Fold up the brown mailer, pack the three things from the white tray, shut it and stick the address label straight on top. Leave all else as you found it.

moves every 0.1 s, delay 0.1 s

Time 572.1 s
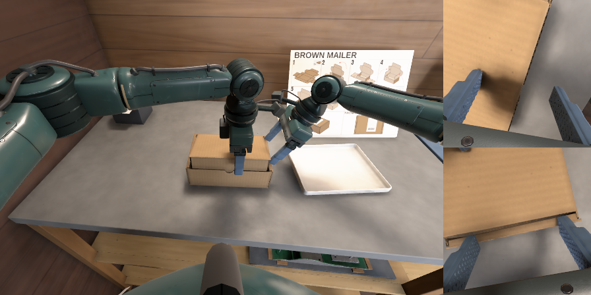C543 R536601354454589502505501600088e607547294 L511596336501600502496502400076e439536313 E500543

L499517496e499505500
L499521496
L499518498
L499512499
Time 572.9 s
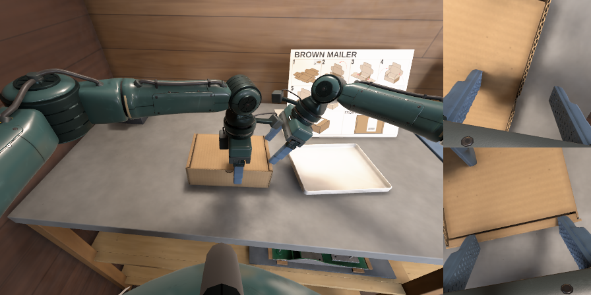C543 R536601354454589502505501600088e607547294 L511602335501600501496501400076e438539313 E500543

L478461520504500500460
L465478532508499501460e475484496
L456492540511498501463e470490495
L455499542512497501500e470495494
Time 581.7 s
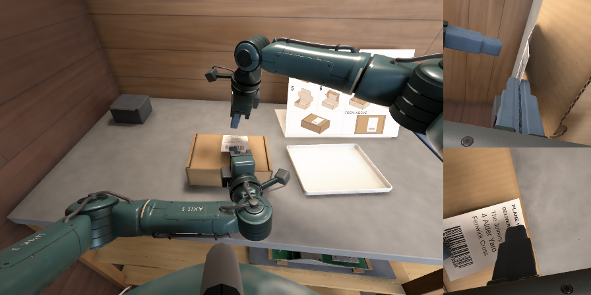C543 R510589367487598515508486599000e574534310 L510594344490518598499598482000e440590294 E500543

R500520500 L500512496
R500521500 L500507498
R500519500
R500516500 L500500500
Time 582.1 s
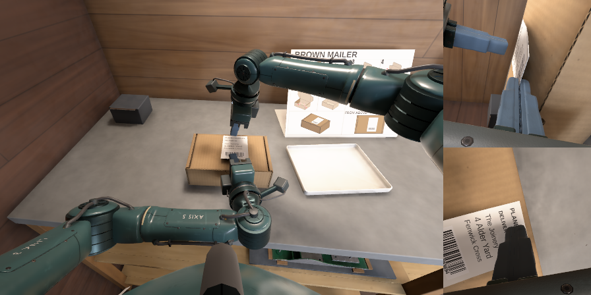C543 R510597367487598515508486599000e574537310 L510598343490518598499598482000e440592293 E500543

R500512500 L500500500500500500513
R500507500 L500499500
L500497500
L500496499
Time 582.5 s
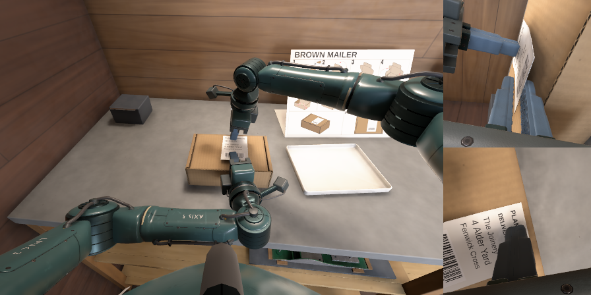C543 R510600367487598515508486599000e574539311 L510598343490517598499598483013e440592293 E500543

L500496496
L500498486
L499500476e500514486
L498502470e501521479
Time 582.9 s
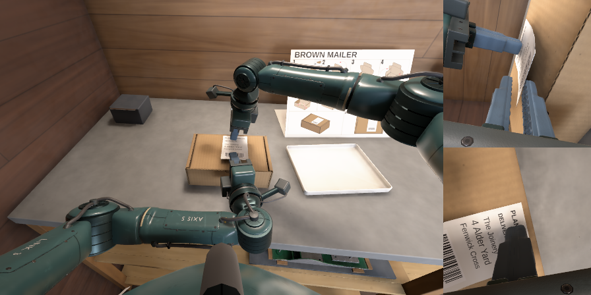C543 R510600367487598515508486599000e574539311 L510597339491517598499598482013e440592293 E500543

L498504473e501522477
L499512484e500519478
L500519497e498516480
L499518506500500501500e498509488
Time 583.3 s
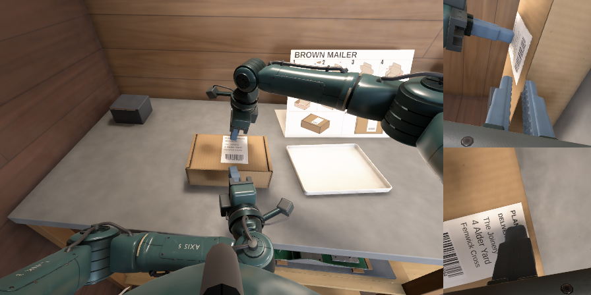C543 R510601367487598515508486599000e574539311 L509599330491518598500598482013e440600284 E500543

R500504499 L500512509
R500503493 L500505507
R499503485 L500502503
R499504476e512497497 L500502503500500500500
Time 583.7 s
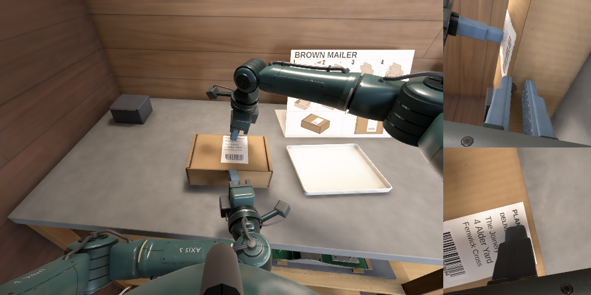C543 R510600366487598516508485599000e575539311 L509603332491517598499598483014e439603281 E500543

R499503473e514495496
R498503471e513495496
R498502470
R498502471
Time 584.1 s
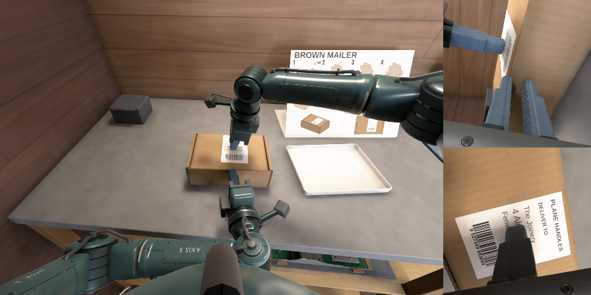C543 R509601355487598516508485599000e580538309 L509604333491517598499599483013e439603281 E500543

R499501475
R499501481
R499501488
R499501494
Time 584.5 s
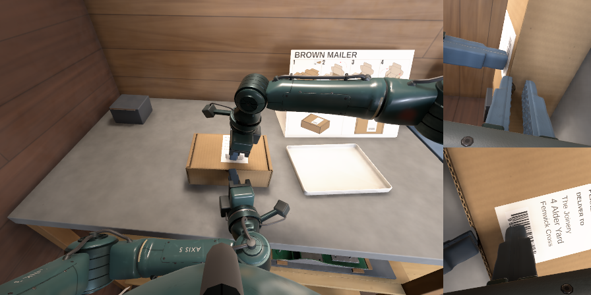C543 R509601345487598515508486599000e583537308 L509604333491517598499599483013e439603281 E500543

hold
hold
R500500500
R500497500 L498499499
R501481500 L489494492e491507489
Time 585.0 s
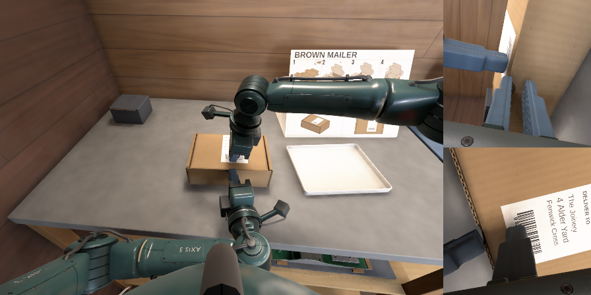C543 R509601344487598515508486599000e584537308 L509604333491517598499599483013e439603281 E500543

R504464501500500500540 L479489485500500500537e484513478
R514458499500500500540 L474485481e480516471
R525462498500500500540 L473484481e480512475
R534468498500500500540 L473485481e481510475
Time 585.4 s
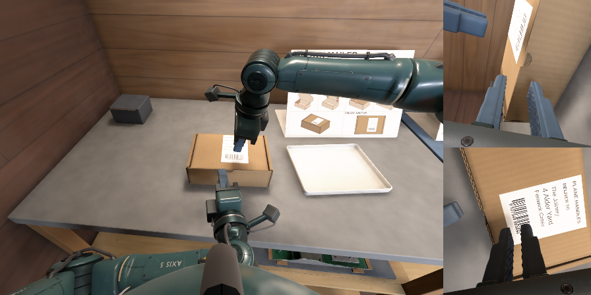C543 R513588344487598515507486599015e587531306 L501599327491517598499598483029e434607273 E500543

R535474498 L475486482e482506478
R523485499 L484491489e489503487
L494496496
R501500501
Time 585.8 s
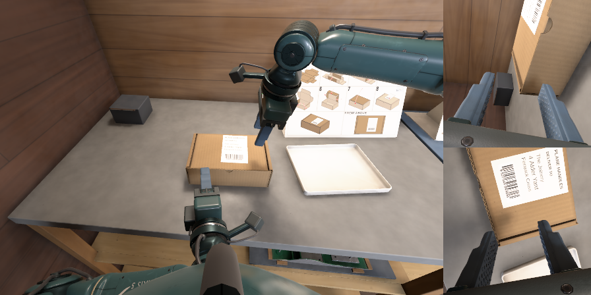C543 R524579344487598515507486599050e597527301 L492594321491517598500599483050e426610265 E500543

hold
R499501503500500500460 L502501501500500500463
R491506517500500500460 L508503504
R483512532500500500460 L515506508
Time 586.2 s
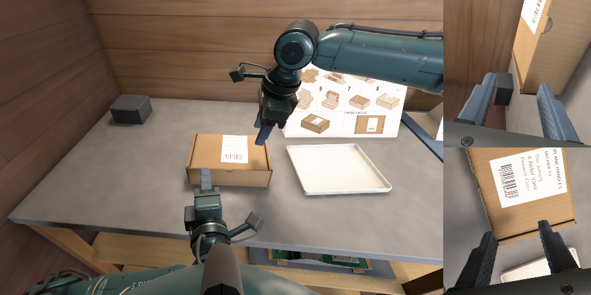C543 R523579345487598515507486599042e596527301 L493594321490517598500599483041e426610265 E500543

R479515540500500500462 L520508510
R480515541e464507516 L521508511
R480517540e463509514 L521507510
R481520538e463512512 L520507510
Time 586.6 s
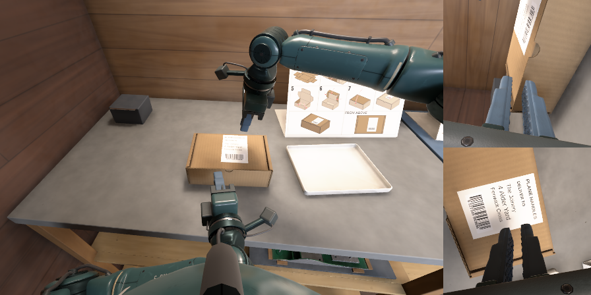C543 R515585361487598514507487599006e584530307 L501597325490517598500599483013e433610267 E500543

R486530528e471517509 L520508509
R492537517e481520506 L519508510
R497533507e493518502 L513508511
R499522502e498512501 L505508512
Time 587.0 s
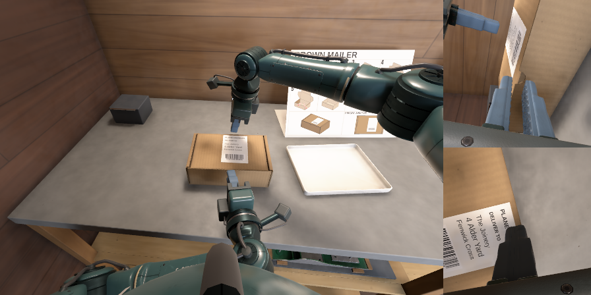C543 R510598371487598514507487599000e571537311 L509600329490517598499599483013e441610268 E500543

R500512500e501505500 L500506508
R500506498 L499502504
R500507491 L499501501499500500500
R499507481
